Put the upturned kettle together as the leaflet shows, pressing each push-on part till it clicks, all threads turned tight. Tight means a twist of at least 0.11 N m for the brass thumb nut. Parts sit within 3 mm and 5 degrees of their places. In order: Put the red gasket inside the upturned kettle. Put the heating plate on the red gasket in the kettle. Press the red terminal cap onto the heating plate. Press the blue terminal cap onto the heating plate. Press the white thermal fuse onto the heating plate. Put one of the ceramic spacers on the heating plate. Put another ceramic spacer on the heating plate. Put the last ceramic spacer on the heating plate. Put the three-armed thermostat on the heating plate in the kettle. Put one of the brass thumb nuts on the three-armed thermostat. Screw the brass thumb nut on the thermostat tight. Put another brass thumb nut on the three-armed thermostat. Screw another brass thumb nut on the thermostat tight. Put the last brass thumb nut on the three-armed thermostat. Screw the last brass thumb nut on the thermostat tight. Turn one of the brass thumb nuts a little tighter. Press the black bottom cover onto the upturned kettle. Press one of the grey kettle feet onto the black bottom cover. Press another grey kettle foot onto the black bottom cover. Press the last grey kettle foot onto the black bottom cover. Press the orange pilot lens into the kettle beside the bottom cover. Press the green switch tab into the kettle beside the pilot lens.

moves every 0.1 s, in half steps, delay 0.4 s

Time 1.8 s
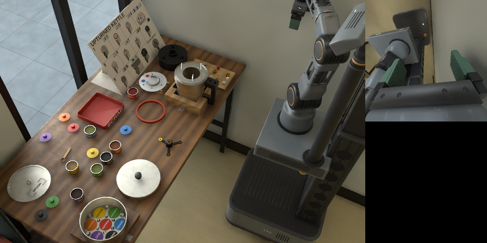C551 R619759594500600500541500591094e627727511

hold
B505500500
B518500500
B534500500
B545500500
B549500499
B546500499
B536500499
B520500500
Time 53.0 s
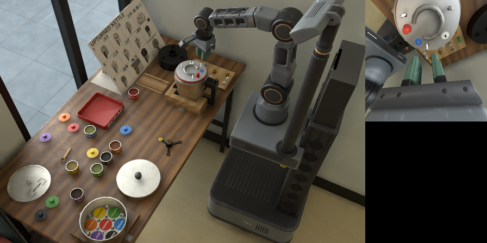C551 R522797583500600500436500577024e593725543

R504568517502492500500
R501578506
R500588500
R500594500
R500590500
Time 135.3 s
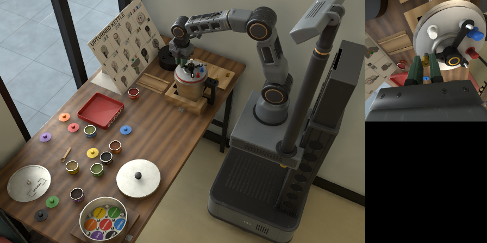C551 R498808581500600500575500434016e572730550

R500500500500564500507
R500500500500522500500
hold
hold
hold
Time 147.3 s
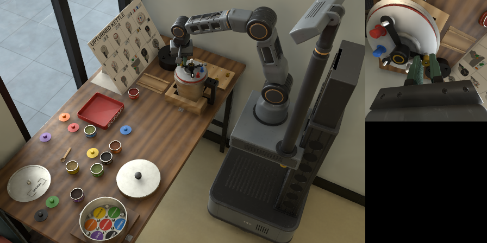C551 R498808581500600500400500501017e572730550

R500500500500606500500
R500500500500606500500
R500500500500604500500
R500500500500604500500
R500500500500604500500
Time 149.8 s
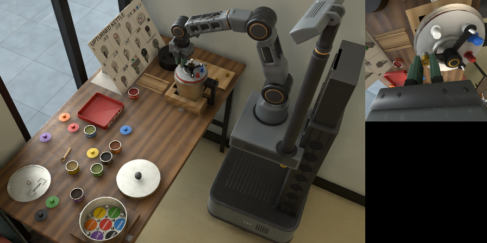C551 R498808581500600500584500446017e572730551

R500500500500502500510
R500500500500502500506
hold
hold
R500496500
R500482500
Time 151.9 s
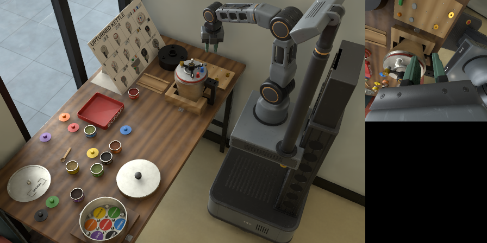C551 R533802597499600499599501514027e593725544

R544590521500436498500
R535592517500442498500
R524590512502450500500
R515580506502462500500
R508558502500478500500
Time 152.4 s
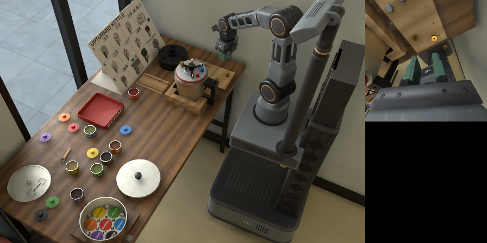C551 R551822605500600499570501572027e593725547

R503536503
R502518500
hold
hold
hold
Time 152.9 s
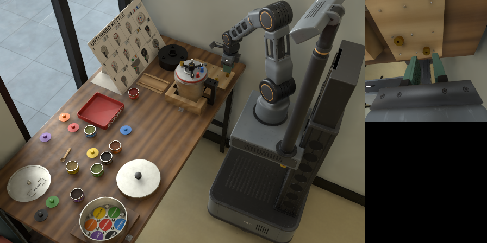C551 R556843607500600499541501591027e586728560

R498512500502500499500
R498524500
R500528500
R502526500
R500520500
R500512502
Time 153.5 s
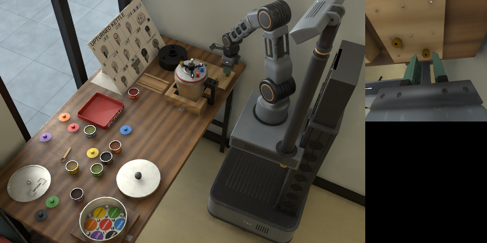C551 R556845607500600500541500591027e584729562

R500506500
R500502500
hold
R500500500500500500473
hold
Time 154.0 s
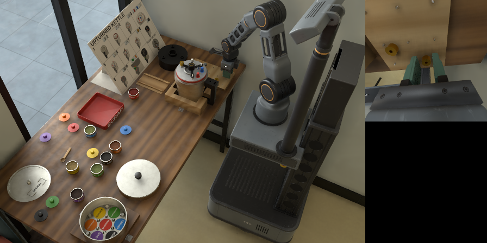C551 R556851607500600501541499591027e582731566

hold
hold
hold
hold
hold
hold
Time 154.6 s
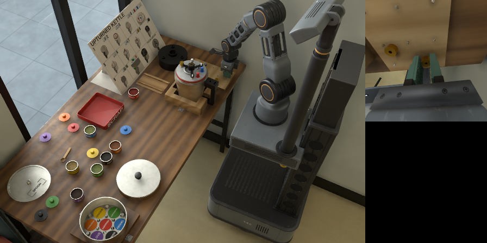C551 R556852607500600501541499591017e581731566

R500480500
R500458500
R500434500
R498420500500498500500
R497420497500490500500
R492428492500478500500
R480426481498460500500
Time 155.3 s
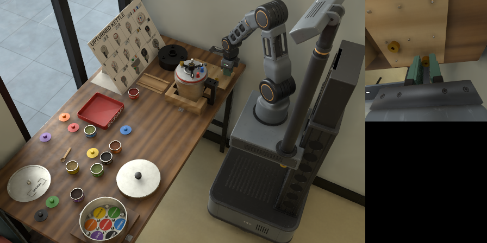C551 R556847607500600501541499591016e584730563

R469418468498444500500
R458422459500434500500
R452430453500430500500
R448440450498428500500
R445448448498428500500
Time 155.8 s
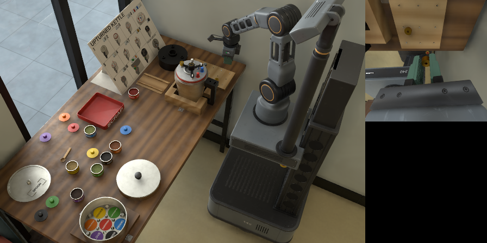C551 R553826605500600501524499597016e593725548

R443454447498428500500
R441458445498428500500
R440462442498428501500
R436466439498428501500
R433468436500430500500
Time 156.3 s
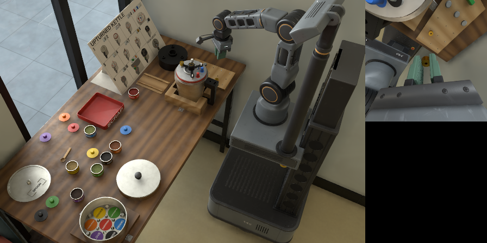C551 R540807592500600501460499591016e599725539

R431472436500432500500
R436478441498444500500
R446486450498458500500
R459496463500476502500
R473508475500492502500
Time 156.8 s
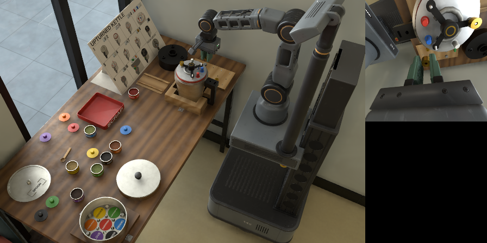C551 R523796576500600501411500546016e598725540

R487530487
R495548497
R498546500
R500534500
R502518500
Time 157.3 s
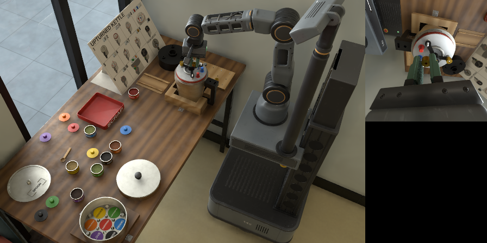C551 R511793563500600500401500514016e591725542

hold
R500500500
hold
hold
R500502502
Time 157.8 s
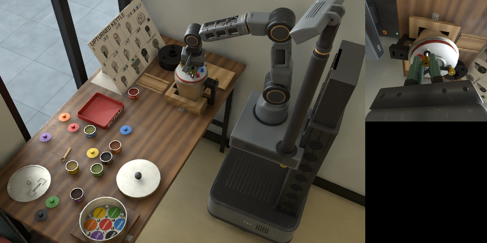C551 R510803563500600500401500514016e588725542

R500506502
R500508502
R500508502
R500510500
R500510500
R500506500
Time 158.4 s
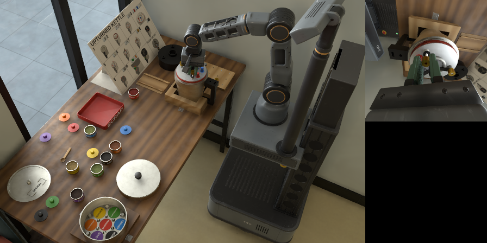C551 R510804563500600500401500514016e588725543

hold
hold
R500504500
R500508500500506500500
R500508500500542500500
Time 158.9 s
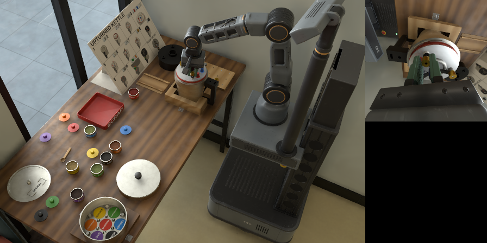C551 R510806563500600500401500514016e587726543

R500502500500580500500
R500502500500598500500
R500502500500600500500
R500502500500600500500
R500500500500602500500
R500502500500602500500
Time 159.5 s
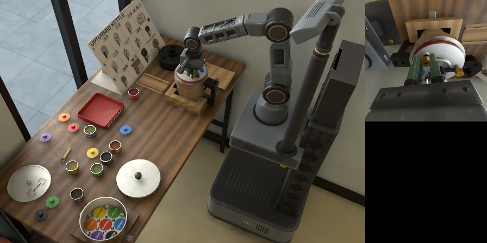C551 R510808563500600500410500544016e586726543

R500502500500600500500
R500502500500600500500
R500500500500600500500
R500500500500602500500
R500500500500602500500
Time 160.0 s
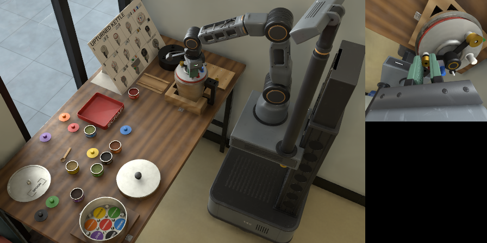C551 R510808563500600500484500599016e586726543

R500500500500600500500
R500500500500600500500
R500500500500600500500
R500500500500600500500
R500500500500600500500
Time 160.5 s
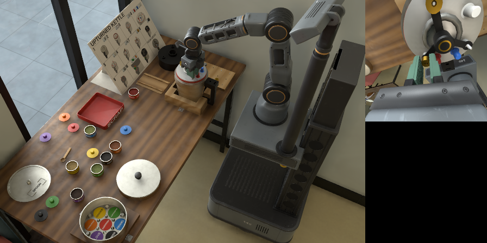C551 R510808563500600500572500569016e586726543

R500500500500600500500
R500500500500602500500
R500500500500602500500
R500500500500600500500
R500500500500600500500
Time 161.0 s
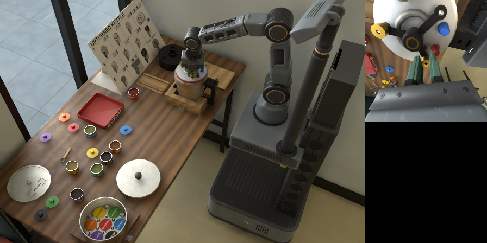C551 R510808563500600500598500482016e586726543

R500500500500600500500
R500502500500594500510
R500500500500560500507
R500500500500522500500
hold
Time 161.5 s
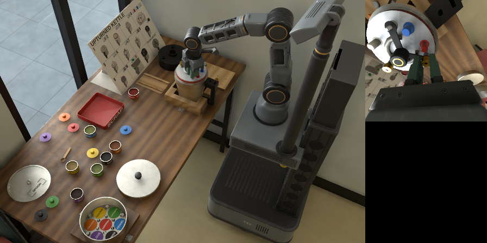C551 R510808563500600500541500409016e586726543

R500500500500492500500
R500500500500452500500
R500500500500412500500
R500500500500394500500
R500500500500392500500
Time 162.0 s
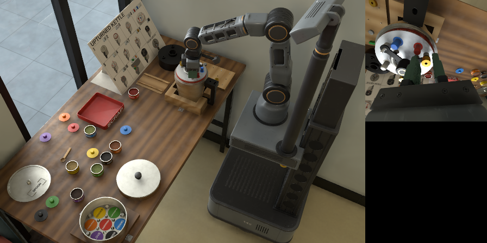C551 R510808563500600500496500400026e586726543

R500500500500392500500
R500500500500390500500
R500500500500390500500
R500500500500390500500
R500500500500390500500
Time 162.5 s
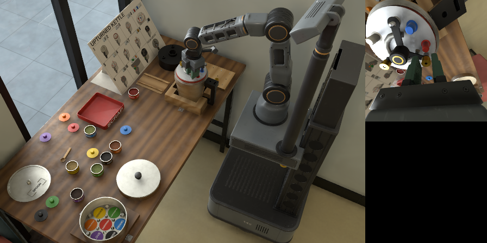C551 R510808563500600500566500425023e586726543

R500500500500390500500
R500500500500390498500
R502500500500390498500
R500500500500392500500
R500500500500392500500
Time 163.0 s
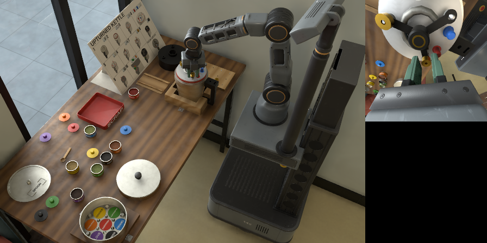C551 R510808563500600500598500520023e586726543

R500500500500390500500
R500500500500390500500
R500500502500390500500
R500500502500390500500
R500500500500392500500
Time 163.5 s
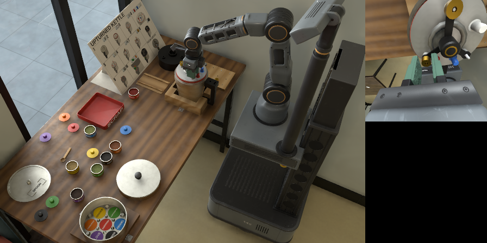C551 R510808563500600500532500595023e586726543

R500500500500392500500
R500500500500390500500
R500500500500390500500
R500500500500390500500
R500500500500390500500
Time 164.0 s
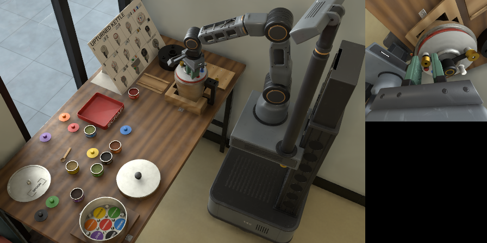C551 R510808563500600500435500576023e586726543

R500500500500390500500
R500500500500392500500
R500500500500392500500
R500500500500398500500
R500500500500436500500
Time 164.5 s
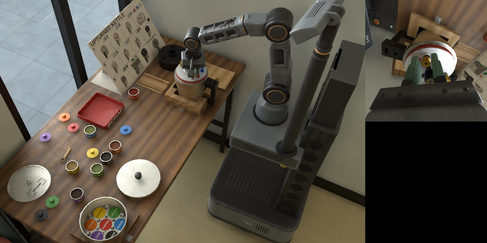C551 R510808563500600500402500481023e586726543

R500500500500478500500
hold
R500500500500500500476
hold
hold
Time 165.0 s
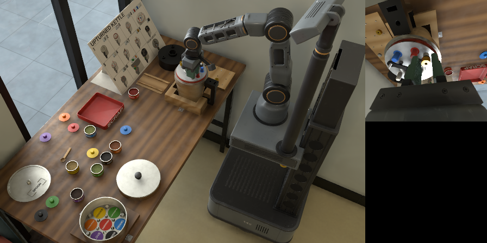C551 R510808563500600500453500412023e586726543

hold
hold
hold
hold
hold
R500500500500546500500
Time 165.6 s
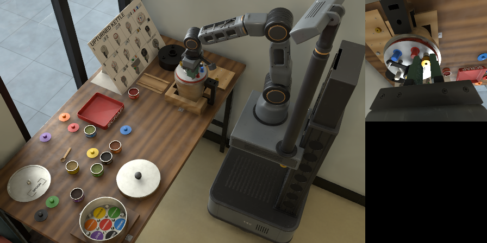C551 R510808563500600500454500411018e586726543

R500500500500592500500
R500500500500608500500
R500500500500610500500
R500500500500610500500
R500500500500610500500
R500500500500610500500
R500500500500608500500
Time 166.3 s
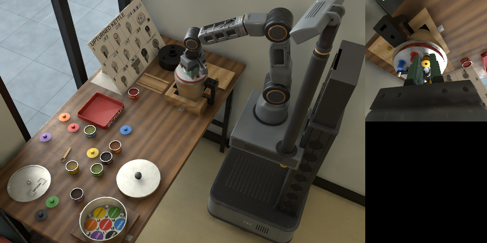C551 R510808563500600500414500448017e586726543

R500500500500608500500
R500500500500610500500
R500500500500610500500
R500500500500610500500
R500500500500610500500
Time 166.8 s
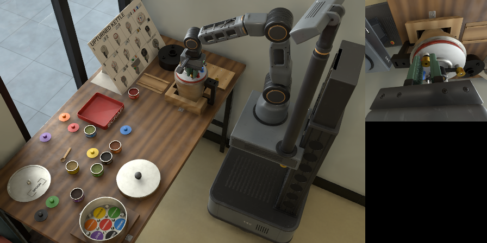C551 R510808563500600500412500548017e586726543

R500500500500610500500
R500500500500610500500
R500500500500610500500
R500500500500608500500
R500500500500608500500
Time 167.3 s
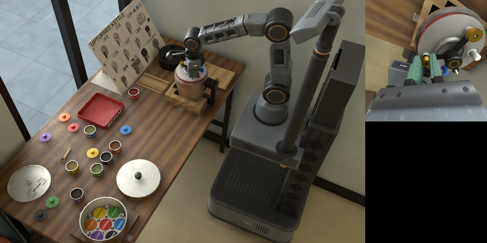C551 R510808563500600500497500600017e586726543

R500500500500610500500
R500500500500610500500
R500500500500610500500
R500500500500610500500
R500500500500610500500
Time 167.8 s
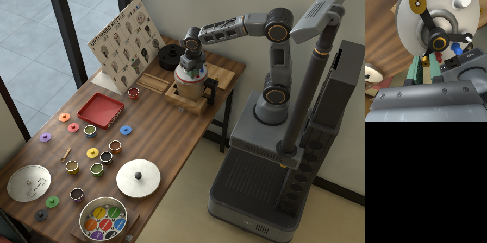C551 R510808563500600500585500553017e586726543

R500500500500608500500
R500500500500608500500
R500500500500610500500
R500500500500610500500
R500500500500602500510
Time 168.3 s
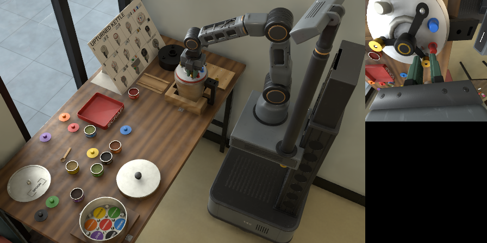C551 R510808563500600500588500453017e586726543

R500500500500564500506
R500500500500522500500
hold
hold
hold
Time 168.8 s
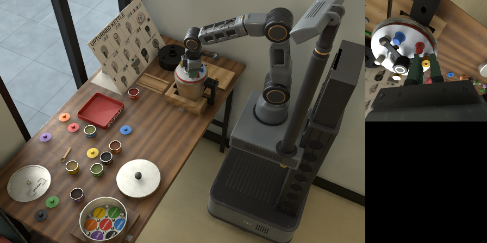C551 R510808563500600500507500400017e586726543

R500498500500492500500
R500498500500454500500
R500500500500412500500
R500500500500394500500
R500500500500392500500
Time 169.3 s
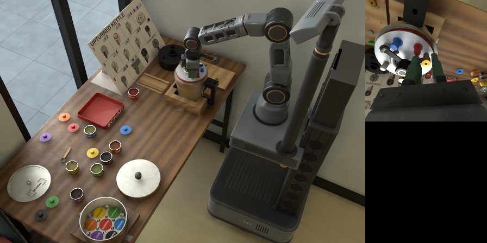C551 R510808563500600500497500400023e586726543

R500500500500392500500
R500500500500390500500
R500500500500390500500
R500500500500390500500
R500500500500390500500
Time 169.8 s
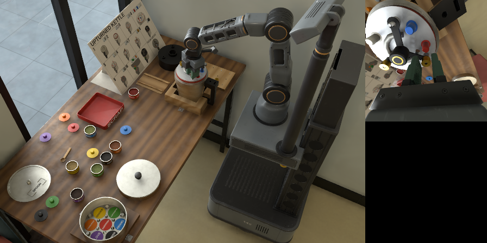C551 R510808563500600500566500425023e586726543

R500500500500390500500
R502500500500390498500
R502500500500392498500
R500500500500390500500
R498500500500390500500
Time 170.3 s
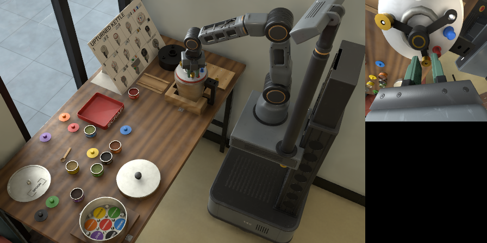C551 R510808563500600500598500520023e586726543

R500500500500390500500
R500500500500390500500
R500498502500392500500
R500498502500392500500
R500500500500390498500
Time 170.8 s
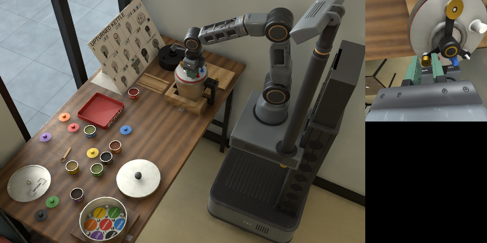C551 R510808563500600500532500595023e586726543

R500500500500390500500
R500500500500390500500
R500500500500390500500
R500500500500392500500
R500500500500390500500
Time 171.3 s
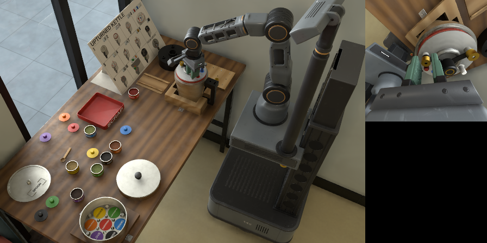C551 R510808563500600500435500576023e586726543

R500500500500390500500
R500500500500392500500
R500500500500390500500
R500500500500398500500
R500500500500436500500
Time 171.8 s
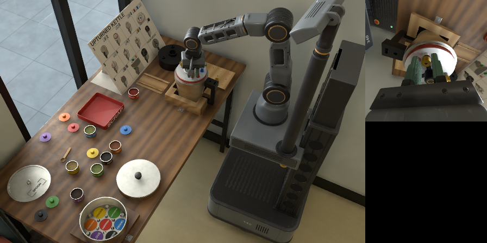C551 R510808563500600500402500481023e586726543

hold
hold
R500500500500500500476
hold
hold
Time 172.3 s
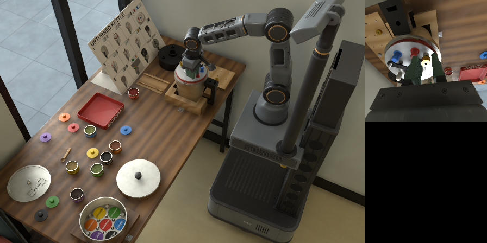C551 R510808563500600500453500412023e586726543

hold
hold
hold
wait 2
R500500500500546500500
R500500500500594500500
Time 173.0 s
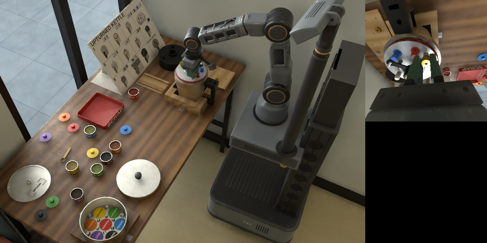C551 R510808563500600500454500411017e586726543

R500500500500608500500
R500500500500610500500
R500500500500610500500
R500500500500608500500
R500500500500610500500
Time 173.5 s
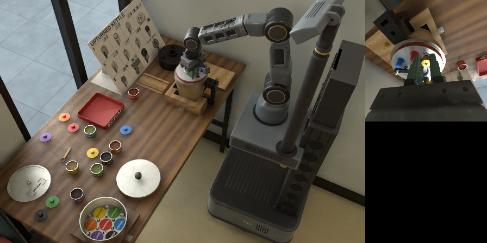C551 R510808563500600500420500440017e586726543

R500500500500610500500
R500500500500610500500
R500500500500608500500
R500500500500608500500
R500500500500610500500
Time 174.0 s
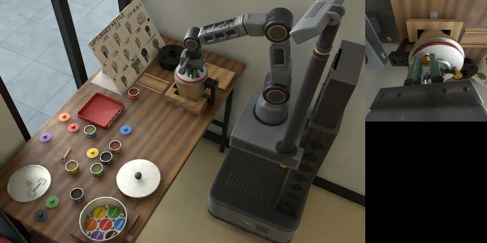C551 R510808563500600500408500539017e586726543

R500500500500610500500
R500500500500610500500
R500500500500610500500
R500500500500610500500
R500500500500610500500
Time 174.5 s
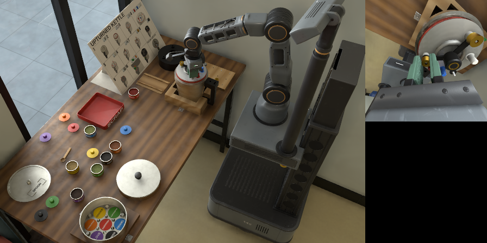C551 R510808563500600500487500599017e586726543

R500500500500610500500
R500500500500608500500
R500500500500608500500
R500500500500610500500
R500500500500610500500
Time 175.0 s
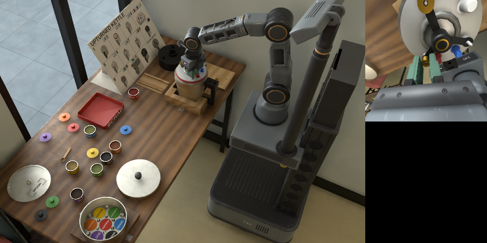C551 R510808563500600500579500561017e586726543

R500500500500610500500
R500500500500610500500
R500500500500608500500
R500500500500610500500
R500500500500610500500
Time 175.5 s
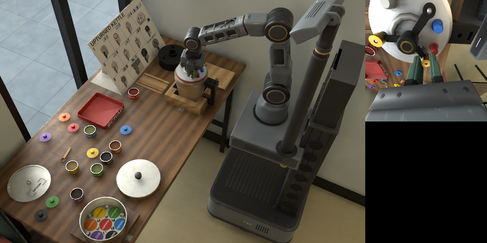C551 R510808563500600500593500463017e586726543

R500500500500602500510
R500500500500562500506
R500500500500522500500
hold
R500500500500492500500
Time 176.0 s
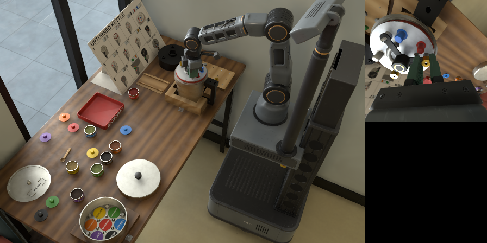C551 R510808563500600500515500401017e586726543

R500500500500452500500
R500498500500412500500
R500498500500394500500
R500500500500392500500
R500500500498392500500
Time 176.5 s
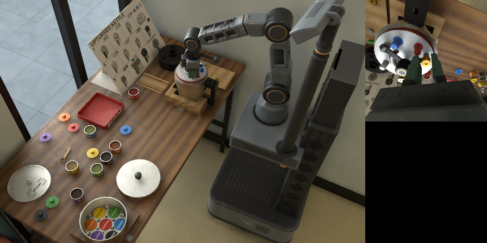C551 R510808563500600500504500400023e586726543

R500500500498390500500
R500500500500390500500
R500500500500390500500
R500500500500390500500
R500500502500390500500
